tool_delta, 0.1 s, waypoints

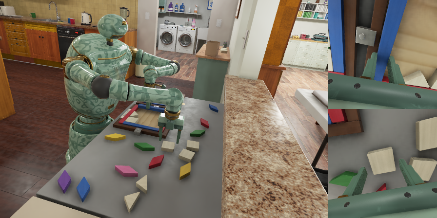R 69 542 816, -1 100 0, 99 0 -16, 70. L -49 551 1189, 1 100 -1, -26 -1 -97, 23. Base. Camera 592, 4 43 90, 100 -8 0

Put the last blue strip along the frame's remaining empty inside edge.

R500499500500501502500 L499498507500499500477 B500500500
